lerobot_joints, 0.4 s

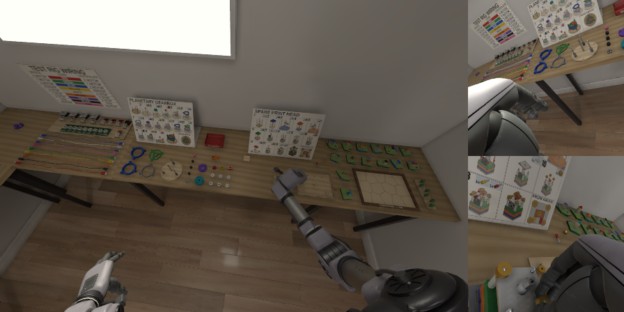R joints 0 15 78 -22 -72 86, 406 -488 103, 0 0 -100, 20 -98 0, 7, tips 14 37 124, 21 58 125, 5 61 125, -12 43 56, -28 40 51. L joints -19 19 133 11 -76 14, 369 320 271, 0 0 -100, -100 0 0, 96, tips 15 12 123, 26 -105 124, 5 -106 125, -16 -106 122, -40 -102 103. Torso joints 762. Base. Head -28 58. Camera 221 -32 961, 47 -25 -85, -47 -88 0
{"right_j1.pos": 0.1, "right_j2.pos": 15.2, "right_j3.pos": 77.6, "right_j4.pos": -22.4, "right_j5.pos": -71.8, "right_j6.pos": 85.6, "right_grip.pos": 8, "right_thumb_x.pos": 13.6, "right_thumb_y.pos": 36.7, "right_thumb_z.pos": 123.7, "right_index_x.pos": 21.4, "right_index_y.pos": 57.6, "right_index_z.pos": 124.6, "right_middle_x.pos": 5.0, "right_middle_y.pos": 60.6, "right_middle_z.pos": 125.2, "right_ring_x.pos": -11.8, "right_ring_y.pos": 42.7, "right_ring_z.pos": 55.8, "right_little_x.pos": -27.7, "right_little_y.pos": 40.0, "right_little_z.pos": 50.8, "left_j1.pos": -19.0, "left_j2.pos": 19.3, "left_j3.pos": 133.4, "left_j4.pos": 11.0, "left_j5.pos": -76.1, "left_j6.pos": 13.5, "left_grip.pos": 100, "left_thumb_x.pos": 15.0, "left_thumb_y.pos": 12.0, "left_thumb_z.pos": 123.1, "left_index_x.pos": 25.9, "left_index_y.pos": -105.4, "left_index_z.pos": 124.4, "left_middle_x.pos": 5.0, "left_middle_y.pos": -106.2, "left_middle_z.pos": 125.3, "left_ring_x.pos": -16.1, "left_ring_y.pos": -106.3, "left_ring_z.pos": 121.7, "left_little_x.pos": -39.7, "left_little_y.pos": -102.0, "left_little_z.pos": 103.2, "t1.pos": 762.2, "forward.pos": 0.0, "left.pos": 0.0, "turn_left.pos": 0.0, "pan.pos": -28.0, "tilt.pos": 58.0}

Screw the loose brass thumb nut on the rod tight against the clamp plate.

{"right_j1.pos": 0.9, "right_j2.pos": 14.8, "right_j3.pos": 76.7, "right_j4.pos": -22.9, "right_j5.pos": -73.5, "right_j6.pos": 87.9, "right_grip.pos": 0, "right_thumb_x.pos": 22.6, "right_thumb_y.pos": 71.7, "right_thumb_z.pos": 105.7, "right_index_x.pos": 20.4, "right_index_y.pos": 40.6, "right_index_z.pos": 117.3, "right_middle_x.pos": 5.0, "right_middle_y.pos": 40.2, "right_middle_z.pos": 114.5, "right_ring_x.pos": -11.6, "right_ring_y.pos": 42.7, "right_ring_z.pos": 55.7, "right_little_x.pos": -27.5, "right_little_y.pos": 40.1, "right_little_z.pos": 50.8, "left_j1.pos": -19.1, "left_j2.pos": 19.3, "left_j3.pos": 133.4, "left_j4.pos": 10.9, "left_j5.pos": -76.1, "left_j6.pos": 13.5, "left_grip.pos": 100, "left_thumb_x.pos": 15.0, "left_thumb_y.pos": 11.9, "left_thumb_z.pos": 123.1, "left_index_x.pos": 25.9, "left_index_y.pos": -105.4, "left_index_z.pos": 124.4, "left_middle_x.pos": 5.0, "left_middle_y.pos": -106.2, "left_middle_z.pos": 125.3, "left_ring_x.pos": -16.1, "left_ring_y.pos": -106.3, "left_ring_z.pos": 121.7, "left_little_x.pos": -39.7, "left_little_y.pos": -102.0, "left_little_z.pos": 103.2, "t1.pos": 762.2, "forward.pos": 0.0, "left.pos": 0.0, "turn_left.pos": 0.0, "pan.pos": -27.9, "tilt.pos": 58.0}
